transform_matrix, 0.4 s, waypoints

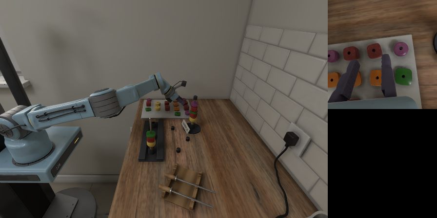R 775 263 71, 74 8 -67, 11 -99 0, 40. Camera 669 -560 503, 0 87 -50, 100 0 1
matrix: 0.665 0.106 0.739 0.775 0.073 -0.994 0.078 0.263 0.743 0.002 -0.669 0.071; gripper: 0.040

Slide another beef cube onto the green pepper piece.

matrix: 0.662 0.131 0.738 0.802 0.090 -0.991 0.096 0.265 0.744 0.003 -0.668 0.056
